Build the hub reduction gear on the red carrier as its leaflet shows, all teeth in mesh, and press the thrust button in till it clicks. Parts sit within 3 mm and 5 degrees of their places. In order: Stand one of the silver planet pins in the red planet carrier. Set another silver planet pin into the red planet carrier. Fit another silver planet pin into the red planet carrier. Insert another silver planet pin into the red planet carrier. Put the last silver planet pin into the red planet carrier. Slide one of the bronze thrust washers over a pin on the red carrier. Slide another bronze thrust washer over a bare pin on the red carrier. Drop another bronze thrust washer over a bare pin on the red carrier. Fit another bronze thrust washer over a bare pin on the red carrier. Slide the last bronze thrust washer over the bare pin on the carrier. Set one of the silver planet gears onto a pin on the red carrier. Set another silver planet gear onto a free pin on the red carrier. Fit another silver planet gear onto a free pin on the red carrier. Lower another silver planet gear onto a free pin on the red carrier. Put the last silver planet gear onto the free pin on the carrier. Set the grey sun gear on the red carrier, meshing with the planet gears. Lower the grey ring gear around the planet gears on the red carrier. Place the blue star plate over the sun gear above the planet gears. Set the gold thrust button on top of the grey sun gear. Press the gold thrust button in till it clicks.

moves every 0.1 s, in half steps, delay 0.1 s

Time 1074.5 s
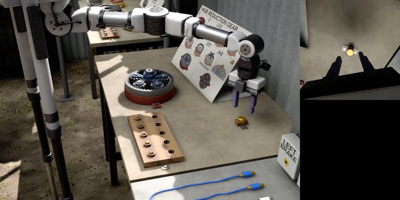C530 R577668524500600500571500430053e503604575

hold
R500514500
R500528500
R500542500
R500546500
R500540500
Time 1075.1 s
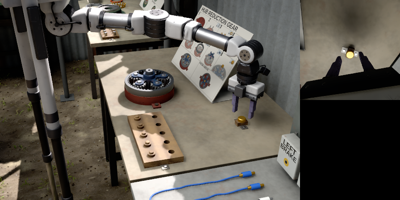C530 R577674524500600500571500430053e503607575

R500524500
R500512500
R500504500
hold
R500498500498500501463
hold
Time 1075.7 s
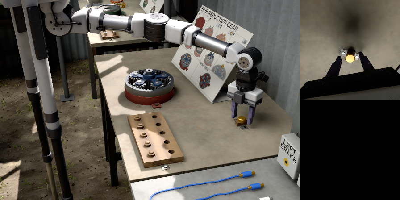C530 R577679524500600500571500430053e503610574

hold
hold
hold
hold
hold
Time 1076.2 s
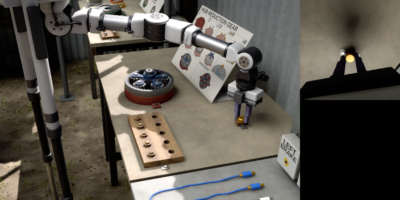C530 R577678524500600500571500430027e503610575

hold
R502498499
R500482500
R500458500
R500424500
R497398499
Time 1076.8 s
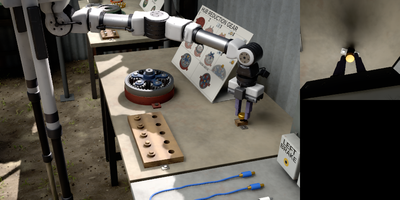C530 R577673524500600500571500430027e503608575

R496384501
R490388508
R470408523
R445432541
R424462558
